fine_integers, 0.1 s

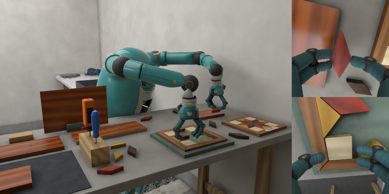R 574 -398 46, 0 1 -100, 55 84 1, 53, tips 0 -35 133, 12 35 134, -12 35 134. L 564 74 62, 4 11 -99, 93 -38 -1, 29, tips 0 25 130, 12 -21 131, -12 -21 131. Base. Camera 923 -1303 432, -51 83 -21, 85 52 -1
57415,-39767,4641,-8976,-30102,-143,5271,0,-3513,13308,1151,3461,13394,-1151,3474,13374,56427,7382,6211,-25449,-17117,-1459,2898,0,2502,13033,1152,-2101,13105,-1151,-2111,13099,0,0,0

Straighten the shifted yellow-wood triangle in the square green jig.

57880,-39107,5241,-11441,-29262,-143,5304,0,-3509,13333,1152,3492,13405,-1152,3503,13383,56452,7379,6221,-25450,-17117,-1456,1403,0,1153,12370,1152,-967,12559,-1152,-977,12554,2,2,1
